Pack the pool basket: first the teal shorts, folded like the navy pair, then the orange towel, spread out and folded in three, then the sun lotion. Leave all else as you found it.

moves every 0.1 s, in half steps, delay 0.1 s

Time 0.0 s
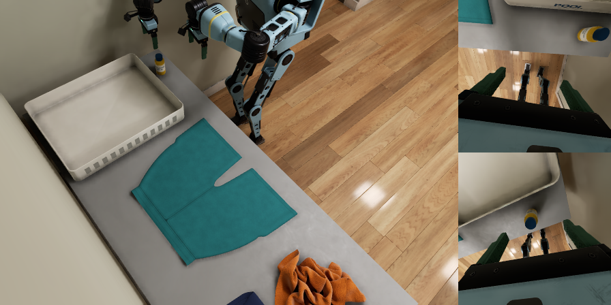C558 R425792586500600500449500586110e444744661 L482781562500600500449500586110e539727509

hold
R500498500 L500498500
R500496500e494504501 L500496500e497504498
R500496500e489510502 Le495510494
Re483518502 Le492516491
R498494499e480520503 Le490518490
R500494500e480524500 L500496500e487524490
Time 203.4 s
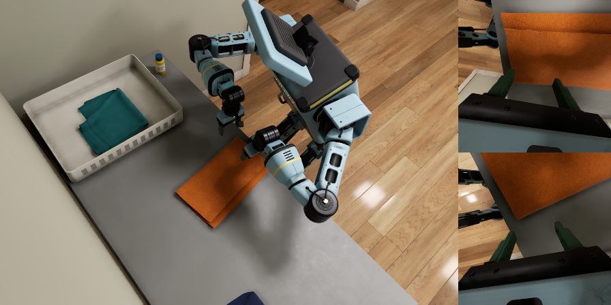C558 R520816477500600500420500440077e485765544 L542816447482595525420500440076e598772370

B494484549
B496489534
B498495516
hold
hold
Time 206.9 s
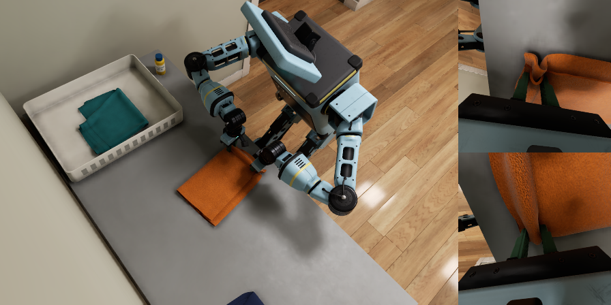C558 R524840468500600499432499427024e482779533 L549839445477595521432500427022e618784380

R492510494 L494508491
R492508494500500500491 L494510491500500500492
R492510494 L494508491
R491510496500500500491 L494508491498498499493
R491510496502500501491 L493510490498498499493
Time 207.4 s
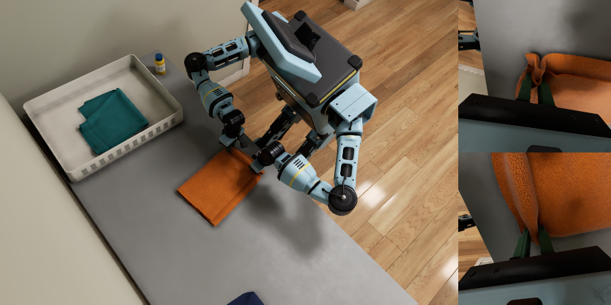C558 R523840467500600500432500426017e482779532 L548839444477595521432500427013e618784380

R491510496502502501492 L494508491500500500494
R492510497502502501492 L496508492500500500494
R494510498500500500492 L496510495500500497494
hold
hold
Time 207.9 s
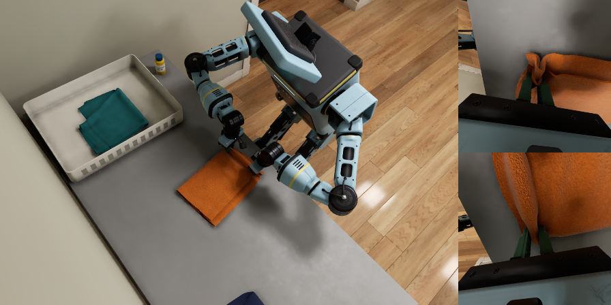C558 R522840466500600500432500426016e482778532 L547839443477595521432500427012e618783380

hold
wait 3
R494492498 L496490495499498502500
R492472494500500503500 L494472491
R490458493498500503500 L493458490496500502500
R493450492498500503500 L492450491
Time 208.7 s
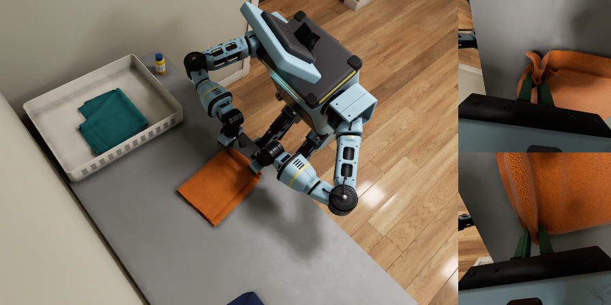C558 R521837465499600499432499426016e482777532 L546836441476595520432499426012e618782380

R490446493498502503500 L490446493498500503500e494466495
R490444490496500505500 L490446490498500503500
R487440488495500504500 L488442486495500504500
R488440486496500502500 L486440485495500504500
R485438484496500505500e500460493 L483438482495500504500
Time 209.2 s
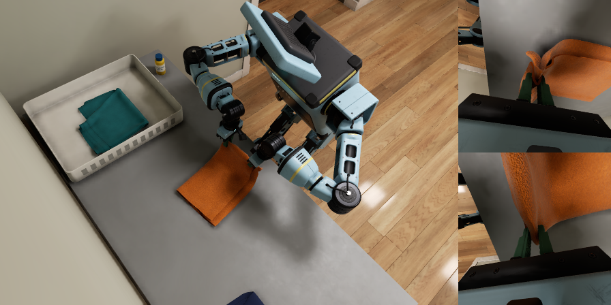C558 R518821462496600495432494427016e481769531 L543820438473595517432494427012e617774378

R482436481495500506500e501456496 L481436478494500505500
R478434479494500505500 L478434476492500507500
R475432473494500505500 L477432475492500507500
R472432471495500506500 L473432472492498507500
R471428468495500506500 L470430467492500507500
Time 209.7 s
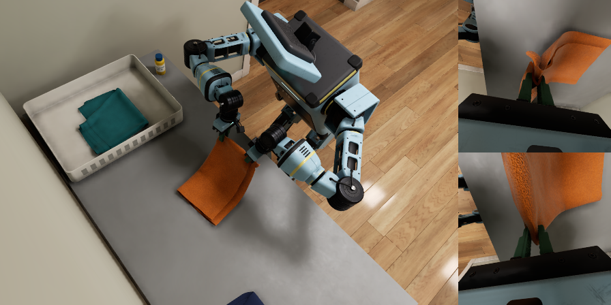C558 R512803456491599490433487427016e482758530 L538802432469594512432487427012e614765378

R468428466492500507500 L469428464492500507500
R467428465492500507500 L469428464492500507500e493460502
R465426466492500507500 L467426465491500508500
R467422465492500507500 L466422462491500508500
R465420461492502507500e522450481 L463420459492500507500
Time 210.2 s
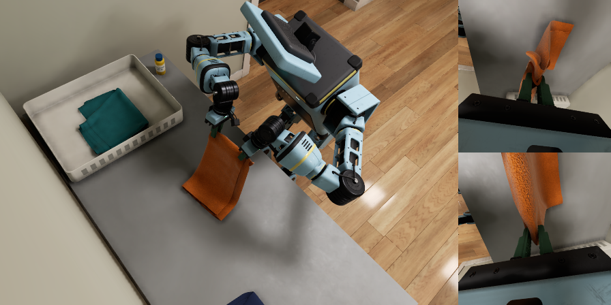C558 R504783447486598484434479428016e485748526 L529782423464593506433478429011e611756379

R461418458494502508500 L461418455492500507500
R460418457494500508493 L463420457492498507500
R462422461492500507493 L465424461491498508500
R467430467492500507493 L470432467491500508500
R473438477492500507500 L475438476492500507500
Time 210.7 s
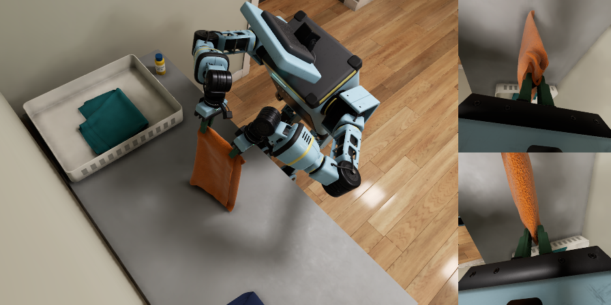C558 R495763436481596479435472430014e492736519 L520763412459591501435472430011e605746382

R477446487494500505500 L478446489494500505500
R476454499496500505500 L476454499495500506500
R469458511496500505500 L470458510
R463458522 L464460521495498504500
R456460532496500502500e490480530 L457460533
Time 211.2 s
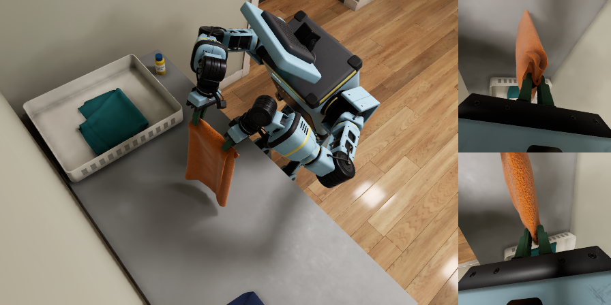C558 R486747434477594475437466431013e496730517 L511747411455589498436466431011e599739387

R453464539498500503500e487484538 L454464541495500504500
R448468546498500503500e483488542 L451468545
R447472550498502503500 L448472549498500503500
R446474555498502503500 L446474552496500505500
R445478556498500503500 L446476555
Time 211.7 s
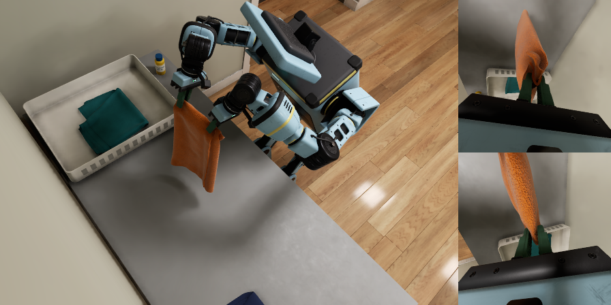C558 R473738446475593473437463432013e492726527 L498738423454588495437463432011e585731398

R445480556498500503500 L447480557
R447484557498500503500 L447484557495498504500
R449488557 L449488554
R451490555499500502500e486500545 L452490554498500503500
R453492552498500503500 L454490551498500503500
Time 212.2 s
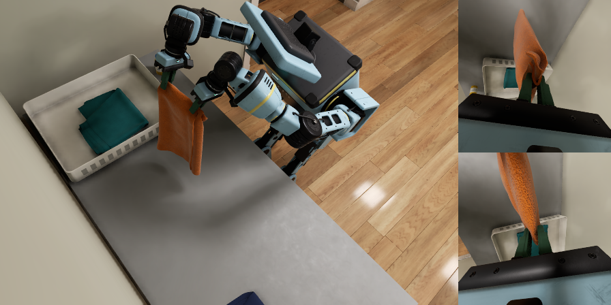C558 R458734462474592471438461432013e487726539 L484734438452588493438461432011e573725414

R459492547 L459492544
R475498529 L475496526498500503500
L492500507
hold
hold
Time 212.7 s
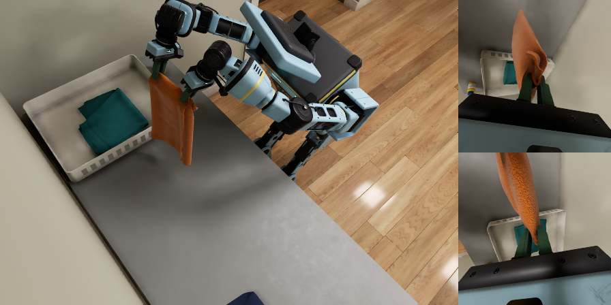C558 R451733470473591470438460432013e484727547 L477733446451587493438459433011e566723426

hold
hold
hold
hold
hold
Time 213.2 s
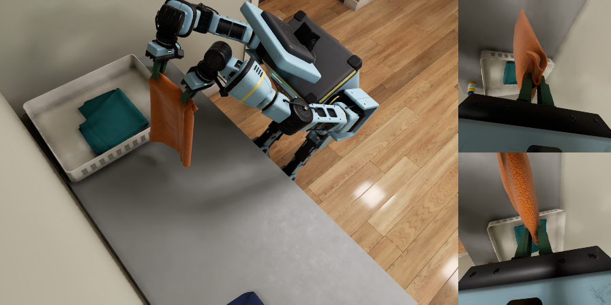C558 R451733470473591470438460433013e485727546 L477733446451587493438460433011e566723425

hold
hold
B502498499
B506494498
B509488497
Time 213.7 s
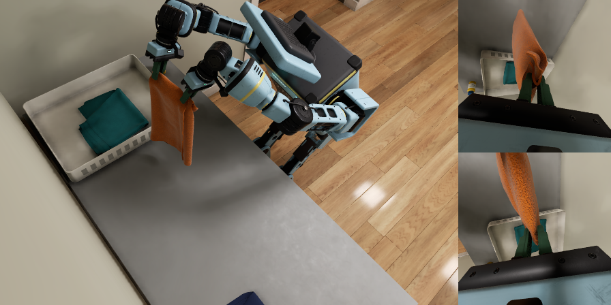C558 R451733470472591470438459433013e484727547 L476733446451587493438459433011e566723425

B513483496
R495500504 B517479494
B520476493
B522473493
B524470492
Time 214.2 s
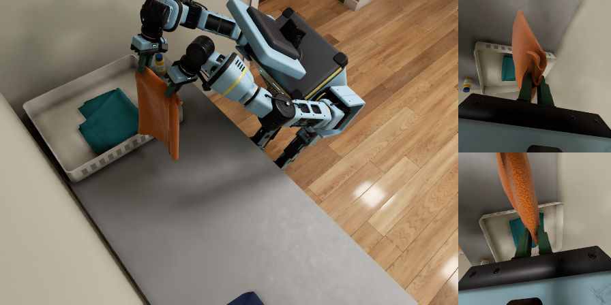C558 R436733477472591471437460434013e473727552 L461733453451587494437460434011e552723429

B527467491
B528465490
B529463490
B530463490
B530463490
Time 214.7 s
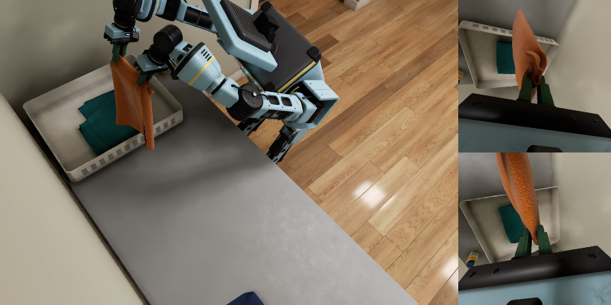C558 R411733490471591472435460436013e452727563 L435733465451587495435459436011e527723438

B529463490
B529464490
B528466491
B525469492
B523472492
